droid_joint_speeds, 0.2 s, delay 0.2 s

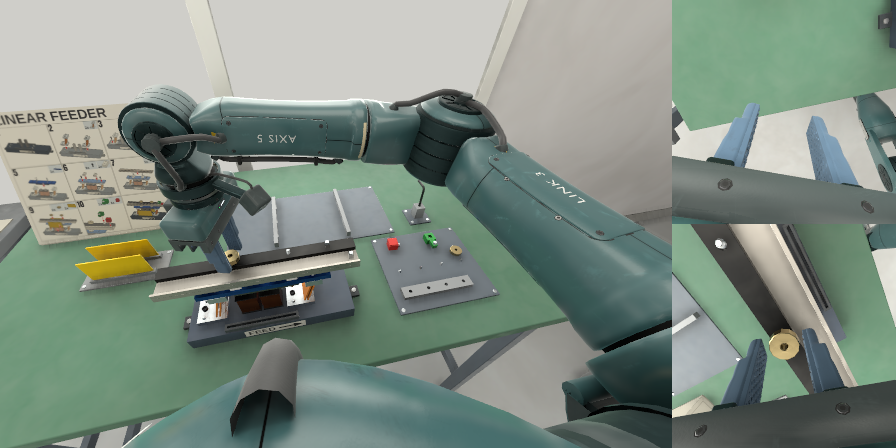R joints 92 -3 -84 85 -89 96 -166, 390 102 167, 0 -1 -100, -96 28 0, 35. L joints 122 89 -101 118 100 -108 5, 329 413 233, 1 0 -100, -43 -90 -1, 45. Torso joints 378. Base. Head -11 45. Camera 109 -16 488, 69 -14 -71, -19 -98 0

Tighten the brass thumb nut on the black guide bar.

[0.00, 0.00, 0.00, 0.00, 0.00, 0.00, 0.02, 0.88, 0.00, 0.00, 0.00, 0.00, 0.00, 0.00, 0.00, 0.59, 0.000, 0.000, 0.000, 0.00, 0.00, 0.00]
